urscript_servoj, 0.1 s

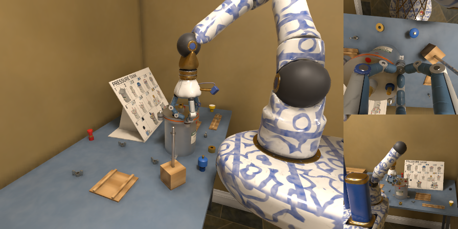R joints -95 -39 -98 135 -53 53 -30, 357 -94 168, 0 -1 -100, 46 89 -1, 18, tips 0 -19 133, 15 8 132, -13 8 132. Torso joints 582. Base. Camera 201 533 453, 30 -88 -38, -95 -32 0
servoj([-1.6612, -0.6875, -1.7184, 2.3509, -0.9204, 0.9228, -0.5199])
rq_move(223)
set_thumb([0.000, -0.019, 0.133])
set_index([0.015, 0.008, 0.132])
set_middle([-0.013, 0.008, 0.132])
set_torso([0.582])
set_base([0.000, 0.000, 0.0000])

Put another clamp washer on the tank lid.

servoj([-1.6538, -0.6866, -1.7087, 2.3458, -0.9127, 0.9308, -0.5277])
rq_move(201)
set_thumb([0.000, -0.024, 0.133])
set_index([0.021, 0.012, 0.132])
set_middle([-0.020, 0.012, 0.132])
set_base([0.000, 0.000, -0.0001])
